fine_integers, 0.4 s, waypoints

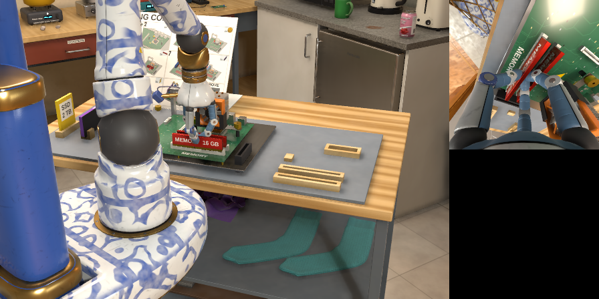R 384 150 69, 1 -1 -100, 92 39 1, 1, tips 0 -12 144, 4 5 145, -6 5 144. Base. Camera -520 -762 638, 67 61 -43, 67 -74 -2
38360,15025,6948,17361,26061,1,63,0,-1151,14396,375,480,14454,-554,482,14388,0,0,0

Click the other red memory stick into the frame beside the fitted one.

38360,15025,6948,17356,26065,-24,4072,0,1814,12281,-3032,-1714,10615,2822,-1693,10748,32,-9,2
